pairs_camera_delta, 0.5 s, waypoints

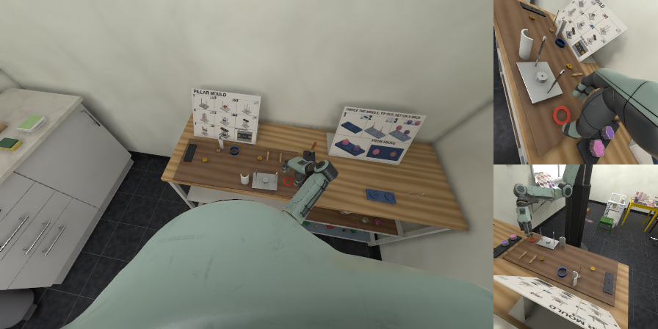R 237 62 951, 0 52 85, -46 -76 46, 69, tips 20 12 149, 30 101 150, 8 101 150, -13 48 78. Camera 943, 0 -52 -86

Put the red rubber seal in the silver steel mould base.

position x=+0 y=+5 z=+8 rotation rx=+0.1 ry=+0.0 rz=+0.0 grip=+5 thumb thumb_x=+0 thumb_y=-3 thumb_z=+0 index index_x=+0 index_y=+1 index_z=+0 middle middle_x=+0 middle_y=+2 middle_z=+0 ring ring_x=+0 ring_y=+0 ring_z=+2
